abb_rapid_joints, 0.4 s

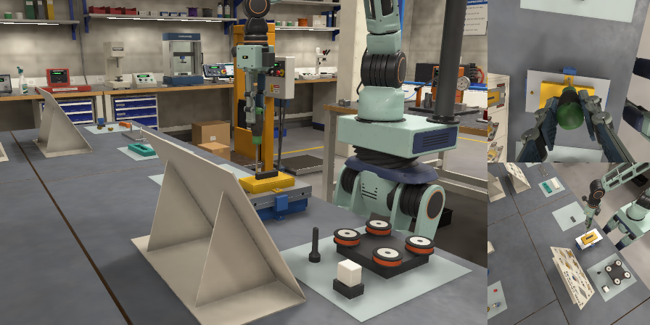R joints -22 12 -42 117 10 54 43, 411 -104 263, 0 0 -100, -93 -37 0, 31. Torso joints 443. Base. Camera 1079 878 442, -52 -81 -26, -84 54 0
MoveAbsJ [-22.3,12.4,-42.0,117.1,10.4,53.9,43.0], vmax, fine, tool0;
g_MoveTo 30.8;
Set_torso [443.2];
Set_base [0.0,0.0,0.0];

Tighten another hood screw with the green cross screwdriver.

MoveAbsJ [-29.7,13.5,-50.1,118.2,12.7,53.8,93.6], vmax, fine, tool0;
g_MoveTo 0.0;
